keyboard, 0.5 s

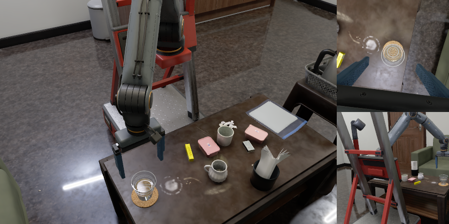R -83 703 543, 0 100 0, -86 0 -52, 128. Camera 886, 0 66 75, 100 -1 0

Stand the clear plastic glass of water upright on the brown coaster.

esc
